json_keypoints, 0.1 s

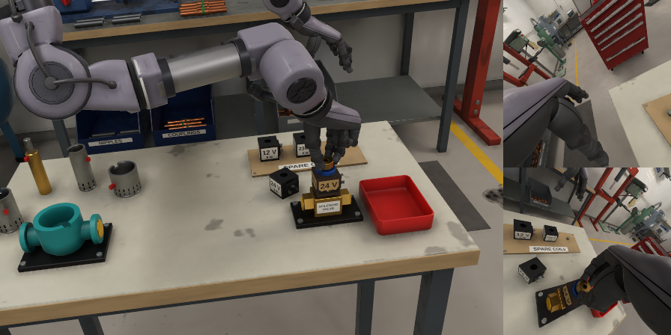R 469 -342 122, 0 -1 -100, 85 52 -1, 17, tips 14 31 124, 22 64 125, 5 61 125, -12 42 56, -28 39 51. L 623 1 134, 0 0 -100, -100 0 0, 96, tips 15 12 123, 26 -105 124, 5 -106 125, -16 -106 122, -40 -102 103. Camera 156 -1024 589, 21 82 -54, 95 -30 -8
{"right": {"points": [468.7, -340.6, 242.0, 452.9, -351.6, 122.2, 484.4, -332.4, 121.9], "thumb": [14.1, 30.6, 123.7], "index": [22.0, 63.9, 125.1], "middle": [5.0, 61.2, 124.6], "ring": [-11.7, 42.0, 56.1], "little": [-27.5, 39.2, 51.3]}, "left": {"points": [622.7, 0.8, 254.0, 564.9, 0.6, 133.9, 680.9, 0.7, 134.0], "thumb": [15.0, 12.0, 123.1], "index": [25.9, -105.4, 124.4], "middle": [5.0, -106.2, 125.3], "ring": [-16.1, -106.3, 121.7], "little": [-39.7, -102.0, 103.2]}}

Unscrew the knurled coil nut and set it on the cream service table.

{"right": {"points": [468.3, -339.3, 241.9, 461.9, -349.3, 122.0, 473.4, -330.3, 121.9], "thumb": [16.2, 44.8, 119.6], "index": [21.1, 55.7, 123.1], "middle": [5.0, 54.7, 121.9], "ring": [-11.6, 42.1, 56.0], "little": [-27.3, 39.3, 51.2]}, "left": {"points": [622.6, 1.4, 253.9, 564.7, 1.3, 133.9, 680.7, 1.5, 133.9]}}
